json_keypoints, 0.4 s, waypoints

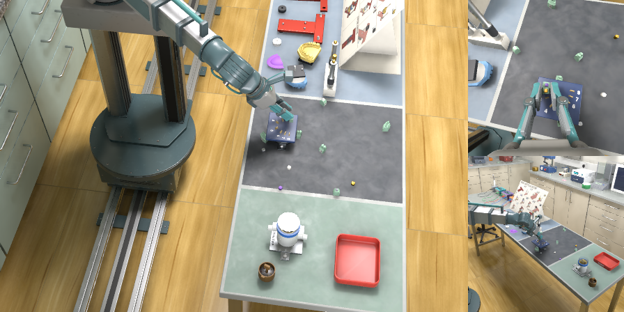R 403 597 934, -14 61 -78, 97 23 0, 17. Base. Camera 1635 642 2367, -59 -10 -80, -15 99 -1
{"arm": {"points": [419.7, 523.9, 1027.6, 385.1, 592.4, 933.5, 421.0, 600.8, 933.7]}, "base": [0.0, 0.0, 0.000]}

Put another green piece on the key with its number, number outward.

{"arm": {"points": [419.9, 523.7, 1019.5, 385.5, 592.4, 925.5, 420.4, 600.8, 925.8]}}
